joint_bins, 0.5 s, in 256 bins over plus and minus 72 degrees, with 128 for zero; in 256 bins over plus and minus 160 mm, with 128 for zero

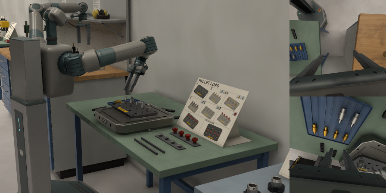R joints 104 22 -113 88 -49 92 53, 523 -110 133, -53 -4 -85, 8 -100 0, 42. L joints -22 132 29 88 128 -92 18, 541 469 393, 0 0 -100, 0 100 0, 128. Torso joints 622. Base. Camera -980 -2135 703, 61 75 -24, 78 -63 0

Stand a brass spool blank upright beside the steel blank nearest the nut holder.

113 122 127 105 136 135 125 83 128 128 128 128 128 128 128 255 128 128 128 128
